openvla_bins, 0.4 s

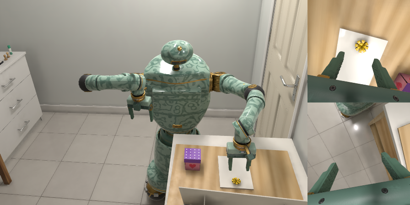R -59 75 1472, 10 80 59, 95 10 -30, 93. L 362 276 1250, 7 85 53, -99 0 13, 61. Base. Camera 1005, -5 -85 -52

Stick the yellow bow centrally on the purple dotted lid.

115 113 138 110 98 115 216 128 128 128 128 128 128 141 128 128 128
